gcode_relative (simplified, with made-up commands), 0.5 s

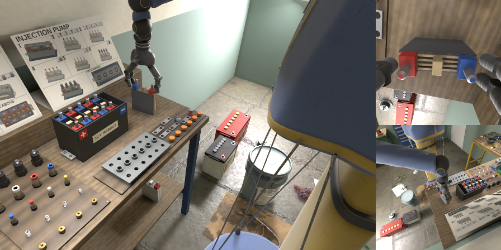R 743 -203 963, -1 0 -100, 100 3 -1, 112, tips 0 -68 177, 15 66 178, -15 67 178. Base. Camera 167 704 1565, 28 -74 -61, -91 -41 9

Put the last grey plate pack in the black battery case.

G91 G1 X-0.5 Y-0.5 Z0.2 A0.0 B0.0 C0.0 S86.4
M100 (thumb) 0.0 23.9 -0.5
M100 (index) 0.0 -19.7 -0.3
M100 (middle) 0.0 -20.5 -0.4
